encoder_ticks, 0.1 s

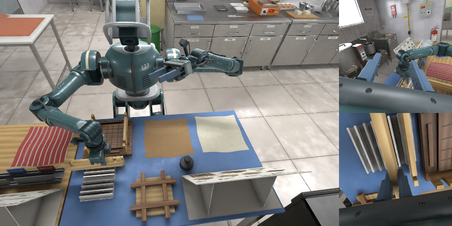R joints 86 31 -77 88 -94 101 -34, 509 -142 128, 0 0 -100, -100 1 0, 12. L joints 110 70 -71 128 109 -29 -11, 393 99 469, 51 -86 -6, -81 -45 -39, 58. Torso joints 321. Base. Camera 940 58 862, -68 12 -72, 13 99 4
3022,2405,1177,3044,976,3195,1661,12,3305,2849,1245,3500,3288,1722,1918,58,321,0,0,2048

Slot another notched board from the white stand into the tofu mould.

3043,2430,1236,3065,1042,3202,1671,0,3169,2847,1263,3523,3407,1775,1771,36,321,0,0,2048
